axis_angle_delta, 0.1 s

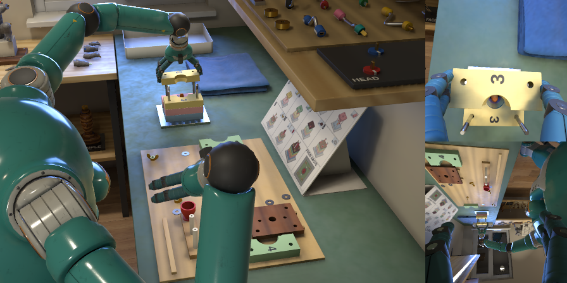R 302 -243 332, 8 76 -64, -100 10 -1, 126, tips 0 -75 146, 12 74 147, -12 74 147. L 586 616 146, 13 42 -90, 97 -22 4, 125, tips 0 73 146, 12 -69 146, -12 -69 146. Base. Camera 27 -945 877, 34 78 -52, 91 -40 0

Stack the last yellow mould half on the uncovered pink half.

right position: 0.0 0.0 0.0; thumb: 0.0 0.0 0.0; index: 0.0 0.0 0.0; middle: 0.0 0.0 0.0
left position: -0.1 -0.1 -1.3; gripper: 11.0; thumb: 0.0 -3.4 0.6; index: 0.0 3.1 0.4; middle: 0.0 2.9 0.4
base: 0.0 0.0 0.0
